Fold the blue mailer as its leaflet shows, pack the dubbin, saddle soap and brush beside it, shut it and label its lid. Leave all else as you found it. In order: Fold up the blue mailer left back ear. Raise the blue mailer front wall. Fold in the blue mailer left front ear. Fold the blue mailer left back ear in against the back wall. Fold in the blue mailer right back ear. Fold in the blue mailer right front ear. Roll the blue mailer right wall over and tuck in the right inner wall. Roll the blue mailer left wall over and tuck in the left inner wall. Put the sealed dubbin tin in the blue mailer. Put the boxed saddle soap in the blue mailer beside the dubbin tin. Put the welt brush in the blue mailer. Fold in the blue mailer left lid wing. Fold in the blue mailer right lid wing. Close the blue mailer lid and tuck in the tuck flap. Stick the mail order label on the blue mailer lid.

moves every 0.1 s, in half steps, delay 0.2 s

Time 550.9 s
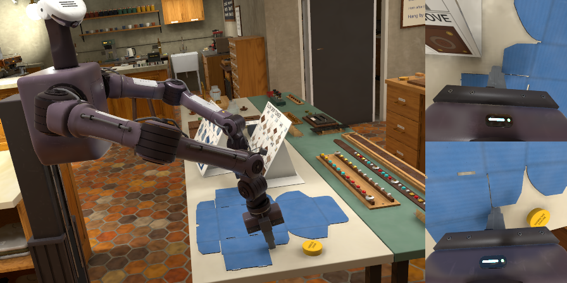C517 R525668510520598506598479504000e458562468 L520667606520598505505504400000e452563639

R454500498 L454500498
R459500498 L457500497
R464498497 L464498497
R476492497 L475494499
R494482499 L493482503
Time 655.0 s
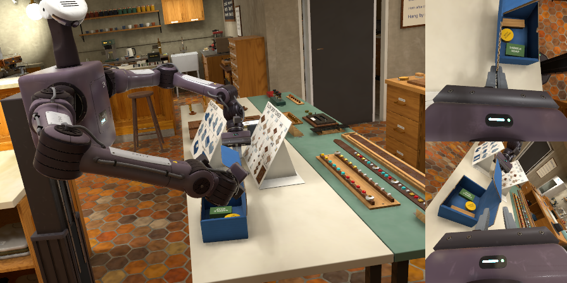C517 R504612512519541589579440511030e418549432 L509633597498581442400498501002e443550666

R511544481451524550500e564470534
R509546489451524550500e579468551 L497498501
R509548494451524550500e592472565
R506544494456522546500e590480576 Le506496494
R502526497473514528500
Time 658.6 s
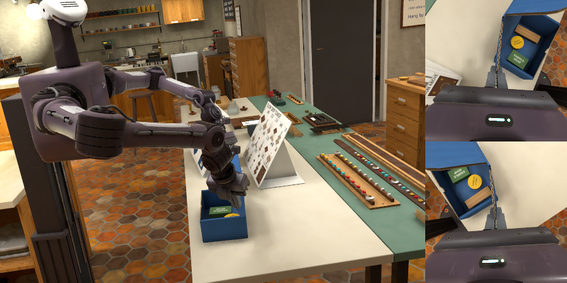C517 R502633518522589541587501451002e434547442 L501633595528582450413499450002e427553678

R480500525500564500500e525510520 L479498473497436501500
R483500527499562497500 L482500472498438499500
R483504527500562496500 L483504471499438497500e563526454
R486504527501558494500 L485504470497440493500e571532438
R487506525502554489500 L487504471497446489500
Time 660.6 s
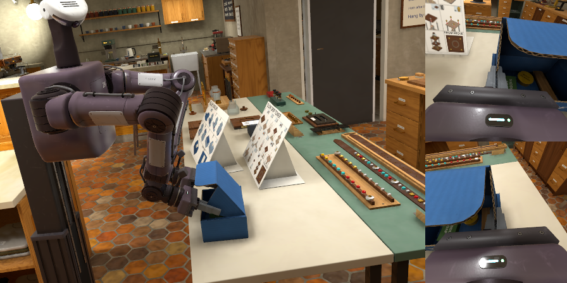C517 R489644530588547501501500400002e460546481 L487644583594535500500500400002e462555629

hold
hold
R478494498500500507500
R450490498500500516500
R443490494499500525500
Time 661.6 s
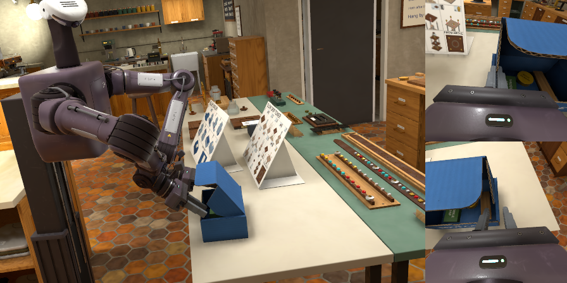C517 R477642528573568500501500400030e448555457 L487644582594535500500500400002e462555629

R495476462499476518540e444446431
R502464462502464515540
R503458460503454518540
R506446459502446520540
R513436471503442523527
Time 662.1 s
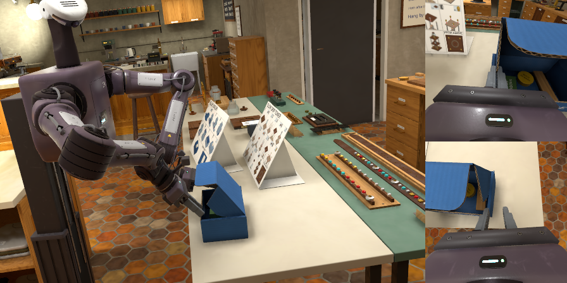C517 R475636520557581514521502402037e428555438 L487644582594535500500500400002e462555629

R521430492502440524500
R529430513502440524500
R533434530502440524500e570466535
R531452549502440527500e597462552
R522478567502440527500
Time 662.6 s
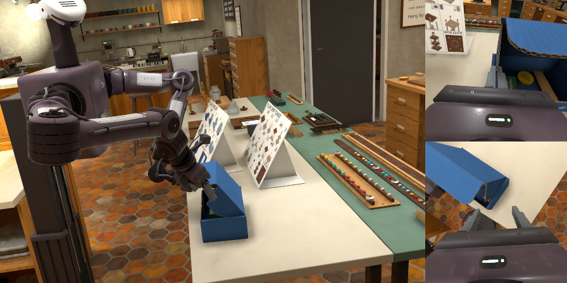C517 R481619516524589539568513428071e417543431 L487644582594535500500500400002e462555629

R516500578502440524500
R514512581503440523500
R512516580502440524500e606480634
R511516574501442522500e591478658
R511510563501454517500e565484647
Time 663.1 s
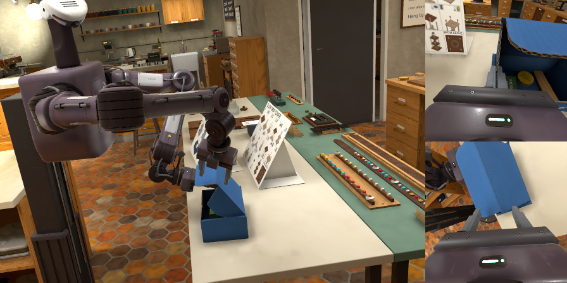C517 R487616534478588542591535476071e445537452 L487644582594535500500500400002e462555629

R504506535502476508500
hold
hold
hold
hold
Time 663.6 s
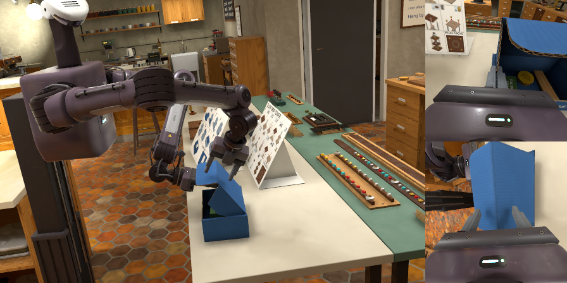C517 R490619545458584534590544501071e459533479 L487644583594535500500500400002e462555629

R490510505498502508500
R482520506499502513500
R484524504
R487520499500500496493
R491516499500500477500
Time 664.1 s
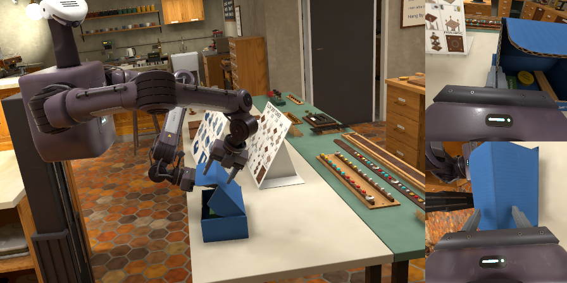C517 R488621545454582535587549500071e460535481 L487644583594535500500500400002e462555629

R495518497500500462484
R498516499499500455500
R503514499500500453481
R506514501502500454500
R506514501500500458490e481498465
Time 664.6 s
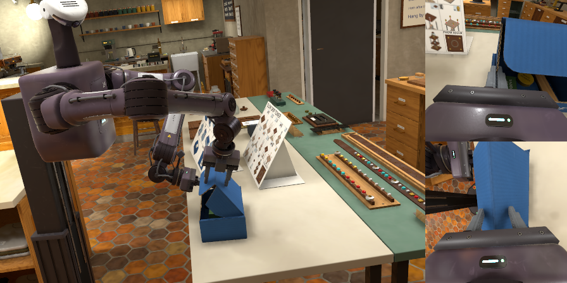C517 R488626545479592534598522500050e456537469 L487644582594535500500499400002e463555628

R509512501501500461500
R507510500500500465497
R507506500501500479500
R503504499500500493500 L497498501501500498528
R500504500
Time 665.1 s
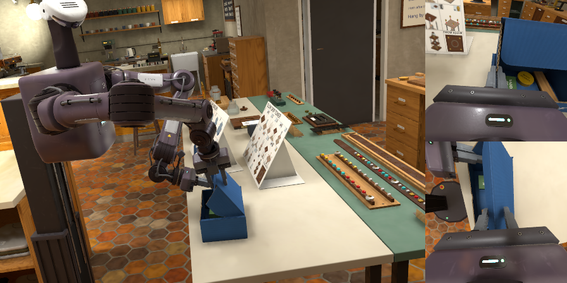C517 R490628545513593535599485501034e450537459 L487644582594535500500500400002e462555629

hold
R497498501 L497498501500500500500
hold
hold
hold
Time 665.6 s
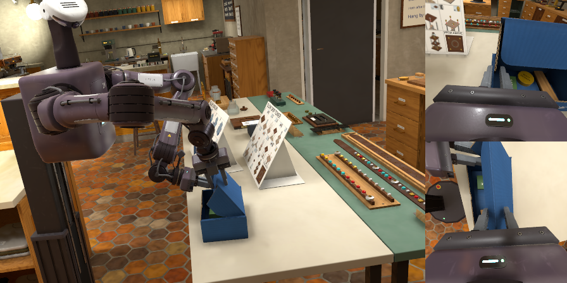C517 R490628545515593534599484500034e450537458 L487644582594535500500500400030e462555629

hold
R500502500 L469496500498500508500
R500504500 L445492502499500518500
L446492507498500527500
R500504500498502499500 L462492512498500534500
L469492512499500537500
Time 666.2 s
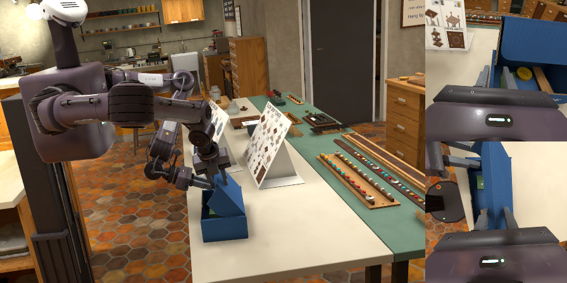C517 R490628545515593535599484501034e450537458 L481643583591541500500500400030e461556634

R500504500500500500500 L471490513499500537500
L481486524498500534500e413536609
L493482538499502532500e407540591
L499482544500502531500e421534564
L500478554500500535500e444510543
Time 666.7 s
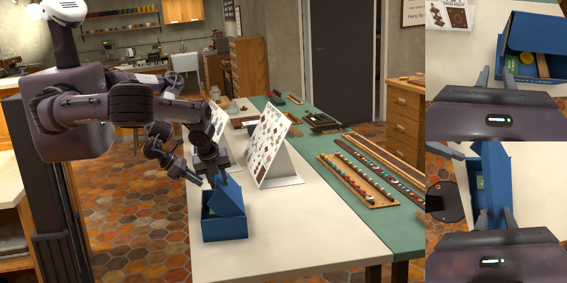C517 R490628545515593534599484500034e450537458 L473640588571571499500499400030e441562666

L502472569500500547500e464464536
L498472569501498548500
L498480538501498526500
hold
hold
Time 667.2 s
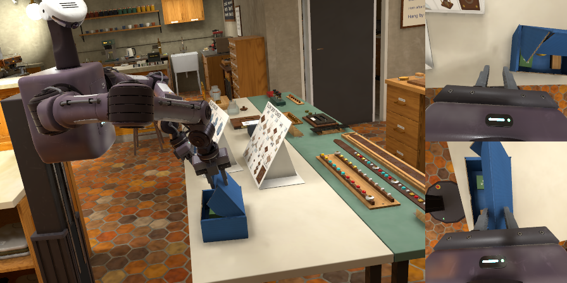C517 R491628545515593534599484500034e450537458 L473635603542591499500499400030e431558675

L501500498
hold
R496504500500500496500
R488512500499500486500
R482518499500500477500
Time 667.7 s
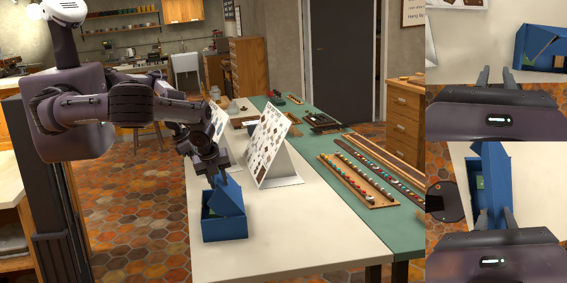C517 R491628545515593534599484500034e450537458 L473634604539592500500499400030e430557676

R479522499501500472500
R479524499502500471500
R479526499500500469500
R479528499501500468500e493526489
R481530500502500466500
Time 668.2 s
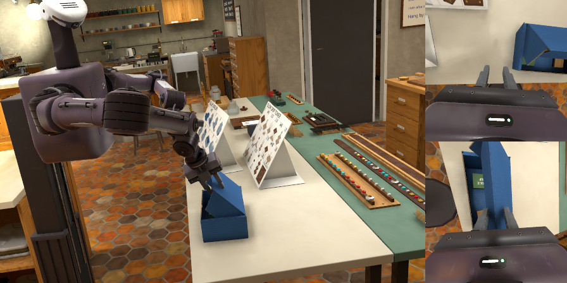C517 R487632545534587534593463500034e447541454 L473634604540592499500499400030e430557675

R481532500502500466512
R484532500501500468500e489550491
R483528497500500477518e486550492
R482520496500500504500e491522495
R479510496498500529522e501494498
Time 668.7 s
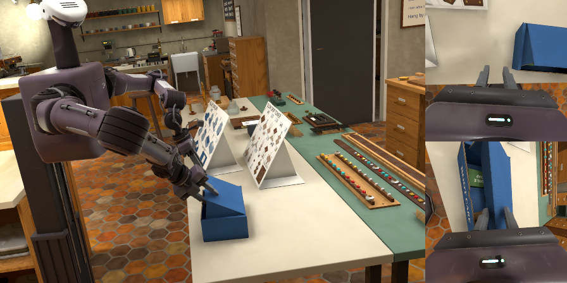C517 R483640546560572535577436500034e444551452 L473634604540592500500499400030e430557675

R483504497499500539500e506484506
R485504498498500541500e513482513
R487504499498500541500e517482518
R488502497499500544500
R489502498498500541500
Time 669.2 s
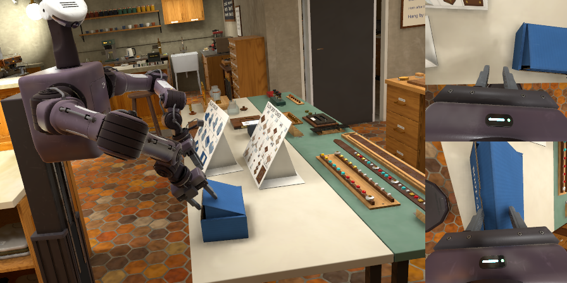C517 R479642546543583535589454500056e444551452 L473634604540592500500499400030e430557675

R491506499499500537500
R491510499500500531500
R494512499499500525500
R494516499499500521500
R496518500501500514500
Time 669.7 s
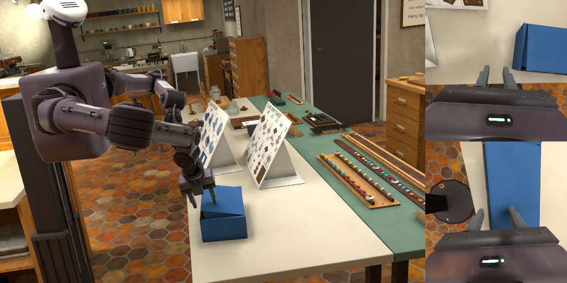C517 R476644545511593535599488500056e448549456 L473634604540592499500499400030e430557675

R496520500500500507500
R496518500
R496512500
hold
hold
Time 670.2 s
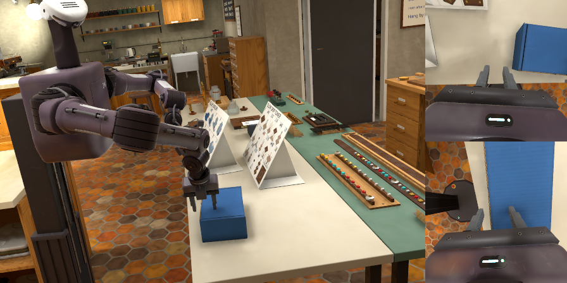C517 R476648545500594535600500500056e450551459 L473634604540592499500499400030e430557675

R498478499
R494456494500500500460e496472491
R486452466500500500460
R473462437500500500460
R468466422500502500500
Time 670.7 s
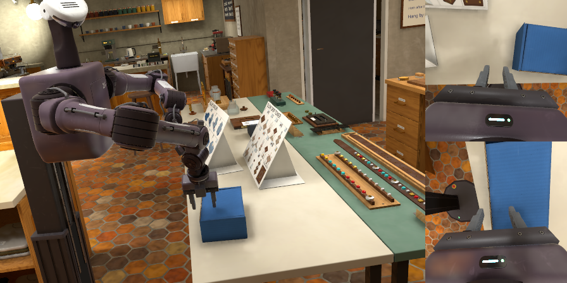C517 R476644545501594534600500499056e449548458 L473634604540592499500499400030e430557675

R464468420500502500460
R464468420500502500470
R467472426
R479482457
R491494488500500500500
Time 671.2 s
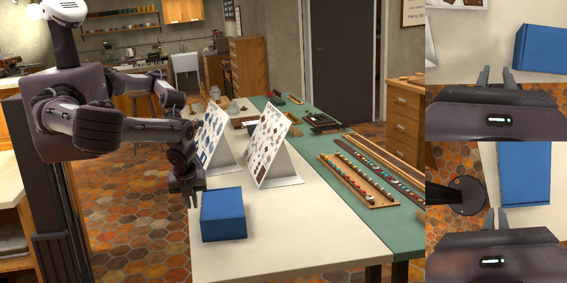C517 R467634525501594534600500498002e432543440 L473634604540592500500499400030e430557676

hold
R501500503
hold
L496498500
R497498498
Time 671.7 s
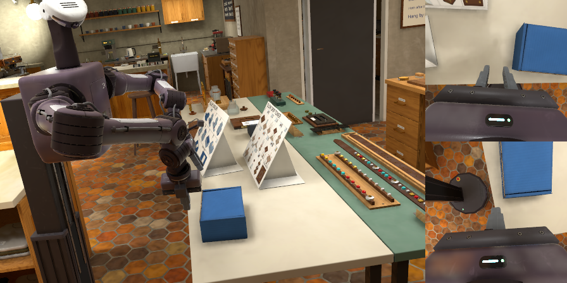C517 R465632520501594534600500498000e426543436 L473634604540592500500499400030e430557675

R497498498
hold
hold
hold
B500503500
B499509500
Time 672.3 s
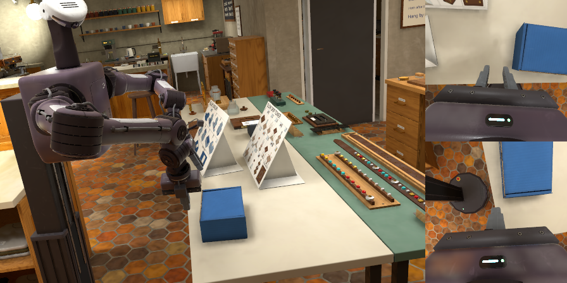C517 R465632520501594534600500498000e426543436 L473634604540592500500499400030e430557676

B498515500
B497521500
B496527501
B495533501
B495538500
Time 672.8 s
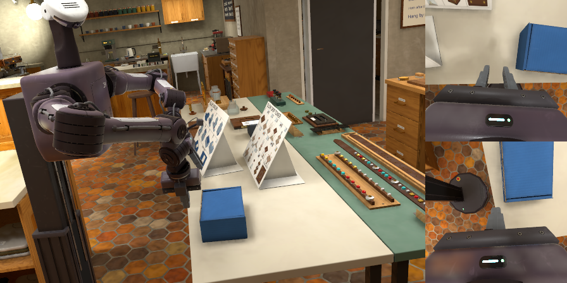C517 R464632525501594535600500498000e425543442 L473634609540592500500500400030e429557682

B494543500
B493547500
B493552500
R496498502 B493555500
B492558501
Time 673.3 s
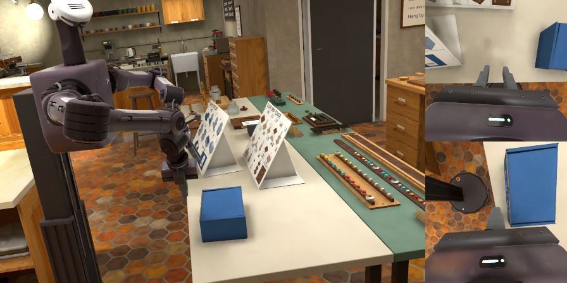C517 R461632550501594535600500498000e422543470 L469634634540592500501499400030e426557709

B491561501
B491564501
B491566500
B491567501
B490567501
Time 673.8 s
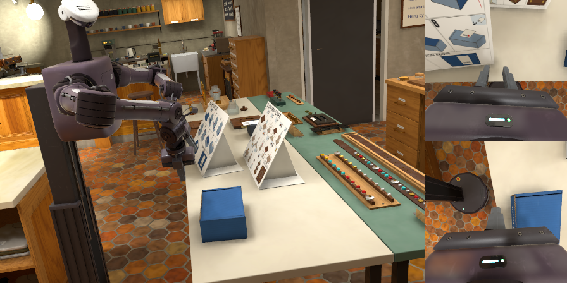C517 R457632580501594535600500498000e419543497 L465634664540592500501499400030e422557736

B490567501
B491566500
B492565500
B491564500
B491561501
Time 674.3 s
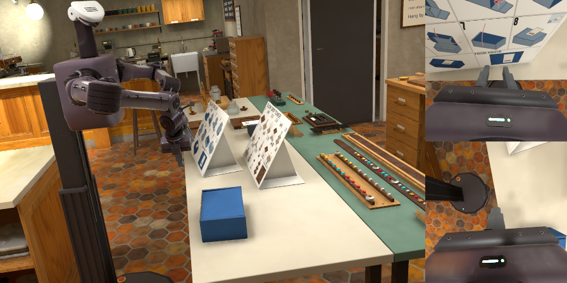C517 R452632617501594534600500498000e414543534 L460634702540592500501499400030e417557773

B492558501
B493555501
B493551500
B493547500
B494543500
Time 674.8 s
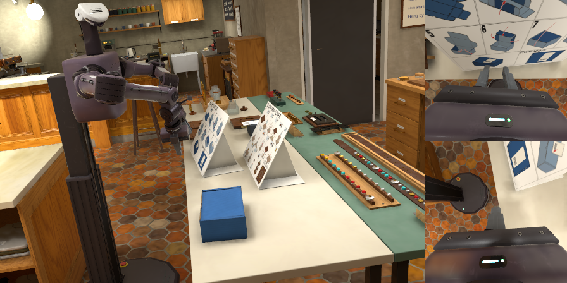C517 R448632651501594534600500498000e410543567 L456634736540592500501499400030e413557806

B495538500
B496532500
B496526501
B497520501
B498515500
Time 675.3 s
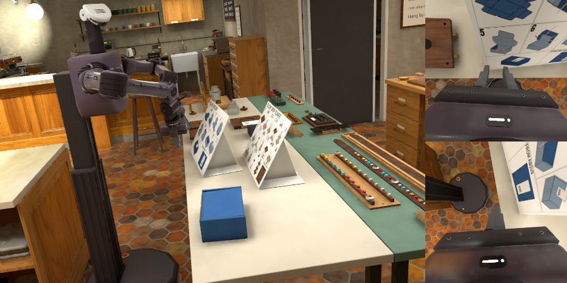C517 R445632675501594534600500499000e407543592 L453634760540592500501499400030e409557832

B499509499
hold
hold
hold
hold
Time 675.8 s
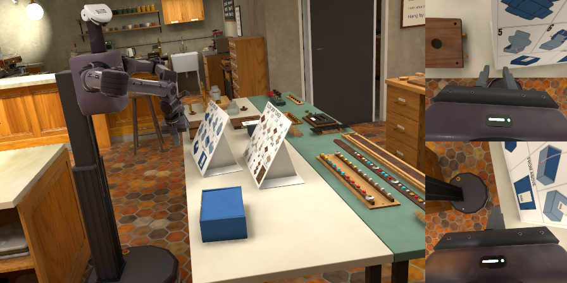C517 R444632681501594534600500498000e406543597 L452634765540592500501499400030e409557836

hold
hold
L509496531514512492494
L522492560530526485500
L526490572536530482500
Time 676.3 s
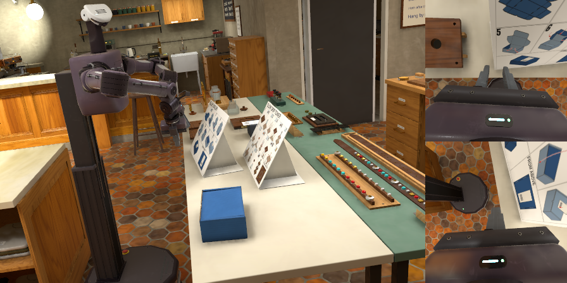C517 R444632680501594534600500499000e406543596 L452634765540592500501499400030e409557836

L526492572536530482500
L527494570535530481500
L530492565535530481500
L536494560535530481500
L542496554534530483500
